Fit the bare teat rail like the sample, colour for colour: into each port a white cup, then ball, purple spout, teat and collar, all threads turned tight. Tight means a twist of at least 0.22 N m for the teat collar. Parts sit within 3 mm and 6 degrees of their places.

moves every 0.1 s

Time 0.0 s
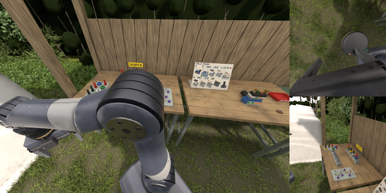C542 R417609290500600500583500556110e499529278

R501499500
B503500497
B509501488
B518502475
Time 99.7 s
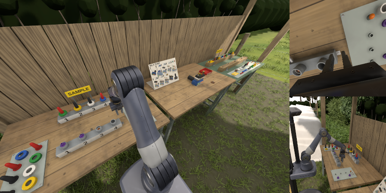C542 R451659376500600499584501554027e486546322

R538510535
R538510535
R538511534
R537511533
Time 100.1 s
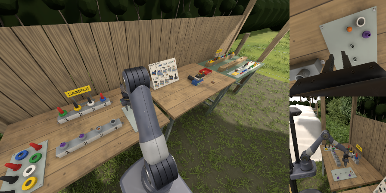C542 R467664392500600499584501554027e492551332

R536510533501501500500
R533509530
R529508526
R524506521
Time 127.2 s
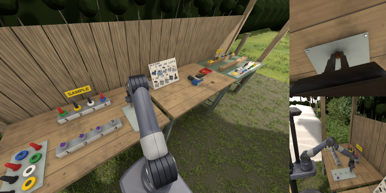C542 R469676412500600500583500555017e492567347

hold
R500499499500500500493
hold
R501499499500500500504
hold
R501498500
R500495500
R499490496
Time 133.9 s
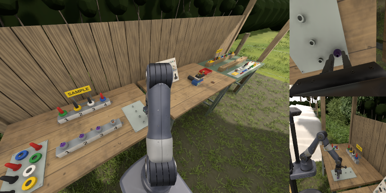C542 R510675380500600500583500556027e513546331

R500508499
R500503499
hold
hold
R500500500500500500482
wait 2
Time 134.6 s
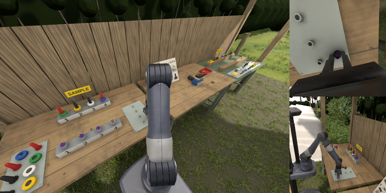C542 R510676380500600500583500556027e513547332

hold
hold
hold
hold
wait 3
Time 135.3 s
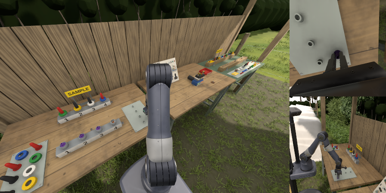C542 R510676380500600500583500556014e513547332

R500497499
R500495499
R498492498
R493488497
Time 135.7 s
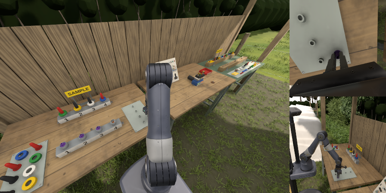C542 R509674379500600500583500556014e513546331

R485485495
R477485493
R470485490
R463485488
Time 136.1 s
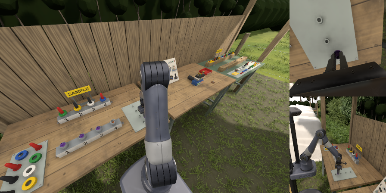C542 R498667376500600501583499556014e508542325

R458485487
R454485486
R453486485499501501500
R453486485
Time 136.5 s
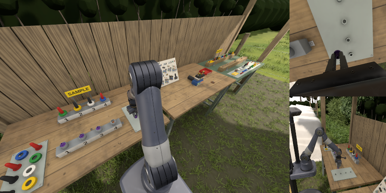C542 R478661370500600500583500555014e500539318

R452488485
R451489485
R453490485500501500500
R455490487
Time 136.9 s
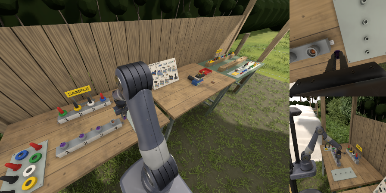C542 R457656363501600500584500555014e492539313

R458492487
R463495488
R470497491
R477498493
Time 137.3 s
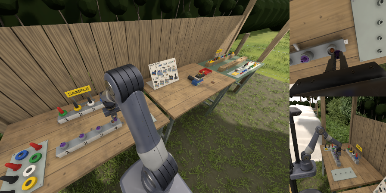C543 R442659358500600500584500555014e485544311

R484500495
R490502496
R496503498
hold
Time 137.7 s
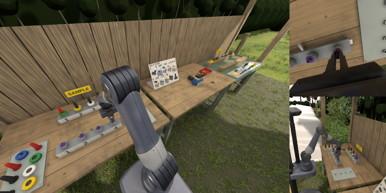C543 R438660357500600500584500555014e483546311

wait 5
R501499500
hold
hold
R501503500
R501506500
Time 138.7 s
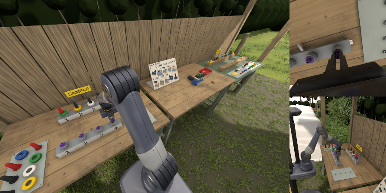C542 R438656357500600500584500555014e482541311

R501506500
R501504500
R501502500
R500501501
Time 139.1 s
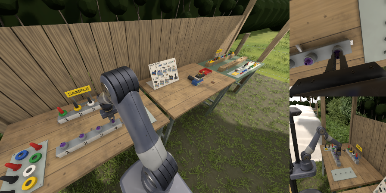C542 R438658357500600500584500555014e481542312

R500501500
R501501498
R502500498
R502500500
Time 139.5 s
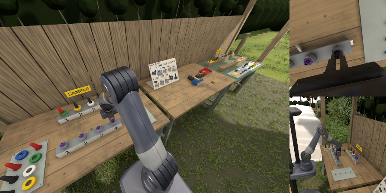C543 R438663357500600500584500555014e481547312

R502500501
R501501500
hold
hold
hold
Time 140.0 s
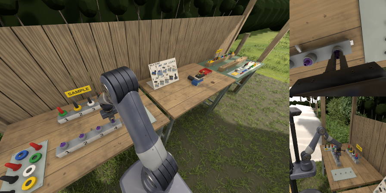C543 R438663357500600500584500555014e481547312

R501501500
R501502500
R501502500
R501502499
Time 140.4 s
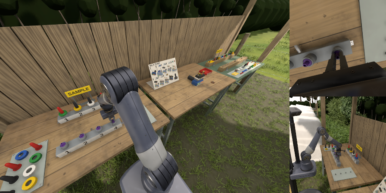C543 R438664357500600500584500555014e481547313

hold
hold
hold
R501499500500500500510
R501499500500500500508
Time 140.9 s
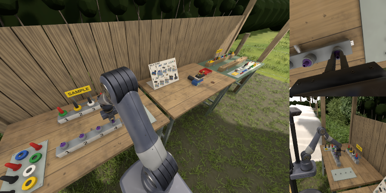C542 R438660357500600500584500555021e480543313

hold
hold
R501497500
R501494500
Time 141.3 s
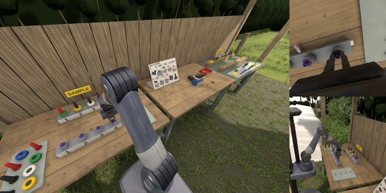C543 R438664357500600500584500555022e481547313

R501490500
R500485499
R501485499
R501488500
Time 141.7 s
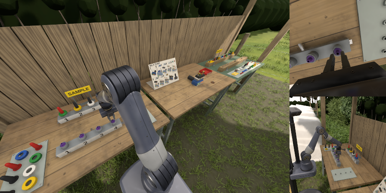C543 R438658357500600500584500555022e483545310

R501493500
hold
hold
hold
B500502500
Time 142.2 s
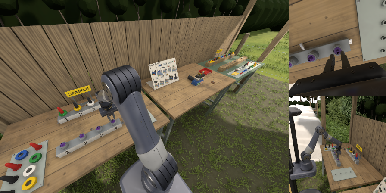C542 R438653357500600500584500555022e483540310

B500508500
B500516499
B501525499
B501534499
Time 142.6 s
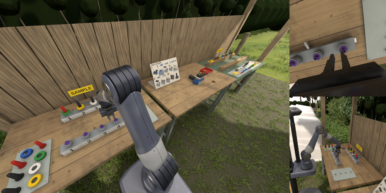C542 R436654355500600500583500555022e483541309

B501541499
B501548499
B501553499
B501558498
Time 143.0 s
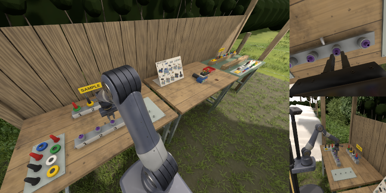C542 R432654356500600500584500555022e480541310

B502563498
B502566498
B502568498
B502569498
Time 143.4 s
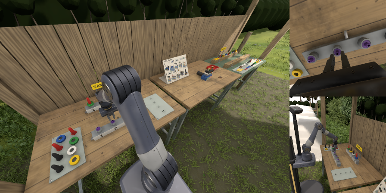C542 R435654353500600500584500554022e484542308

B502569498
B501569498
B501566498
B502562498
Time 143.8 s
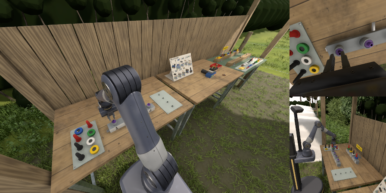C542 R436654358500600500583500556022e485542313

R502499501 B502559498
B501552499
B501546499
B501539499
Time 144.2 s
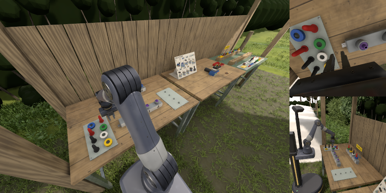C542 R435654356500600500584500554022e482542309

B501532499
B500524499
B500516499
hold
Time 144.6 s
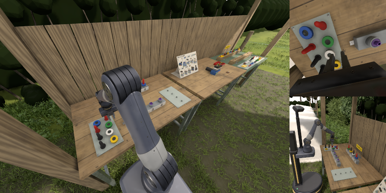C542 R441653359500600500584500554022e486541311

hold
hold
hold
hold
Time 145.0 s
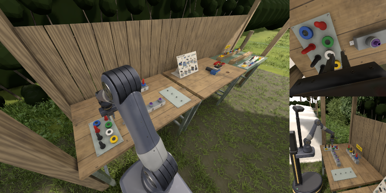C542 R441653359500600500584500554022e486541311

hold
hold
R500499501500499500510
R498498502500498500500
R495498504500496500500
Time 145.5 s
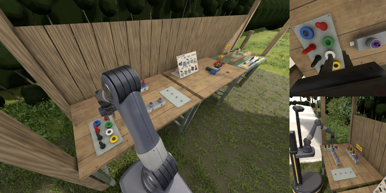C542 R440653359500600500583500556032e485541311

R492499506500494500500
R489500509500491500500
R486500511500489501500
R482502513500487501500
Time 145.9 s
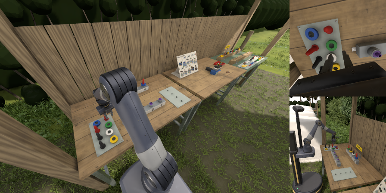C542 R434653364500600500574500567032e482544314

R480504515501485500500
R480506516501484500500
R480506516500484500500
R482505514500487500500
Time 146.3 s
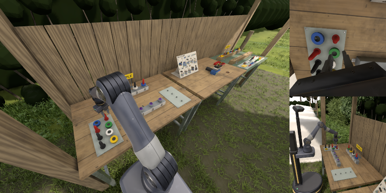C542 R425656371500600500556500583032e476551319

R485504511500489501500
R488503509500490501500
R491502507500493500500
R495500505500496500500
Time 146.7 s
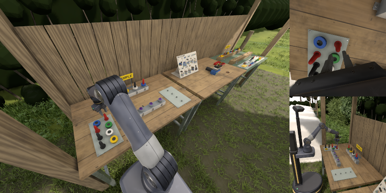C542 R419657375500600500545500589032e472556323

R497499503500497500500
hold
hold
R502500499
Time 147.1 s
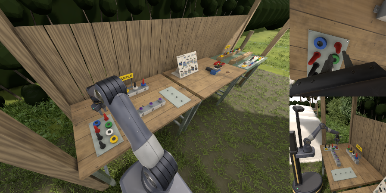C542 R419657375500600500543500590032e471557323

hold
hold
hold
R500502501
R500506502501500501500
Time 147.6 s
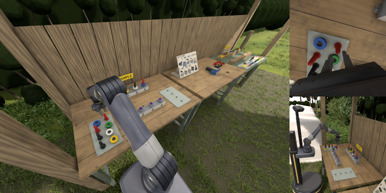C542 R418658376500600500543500590032e471557324

R500514502
R500520501
R500523501
R501521500500500500500
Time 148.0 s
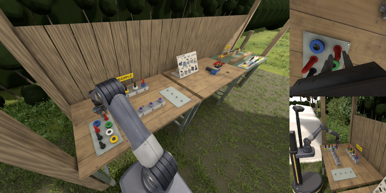C542 R418667376500600500543500590032e469561326

R501516499
R501509499
hold
R501500500
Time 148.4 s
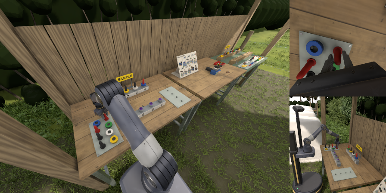C542 R418671376500600500543500590032e467563327

R501499500
hold
R501499500500500500485
hold
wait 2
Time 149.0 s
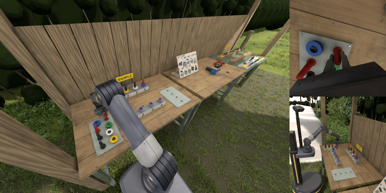C542 R418671376500600500543500590021e467564327

R501499499
hold
R501498499500500500496
R501496500
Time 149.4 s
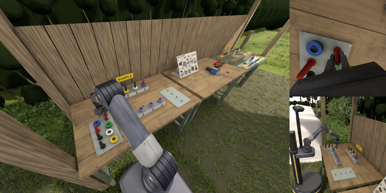C542 R418671376500600500543500590019e467564327

R501492500
R502487500
R504482500
R510480502500499500500
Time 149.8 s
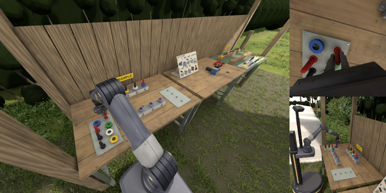C542 R419665376500600500543500590018e469561326

R517480505500498500500
R526481509500497500500
R534482512500495500500
R542483515500494500500
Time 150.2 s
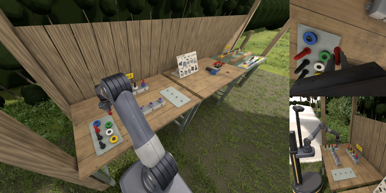C542 R431657381500600500537500593018e476555325

R547484516500494500500
R549486517500494500500
R549487517500494500500
R549488517500494500500
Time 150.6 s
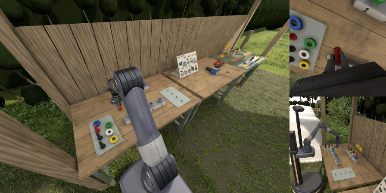C542 R452651389499600500529500596018e488549326

R549489517500494500500
R550490518500493499500
R549491517500493499500
R549492517500494500500
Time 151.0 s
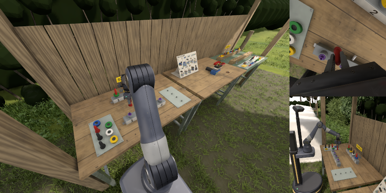C542 R474647397499600500519500598018e498546328

R550493517500494500500
R550493518500493499500
R549493518500493499500
R549493518500494500500
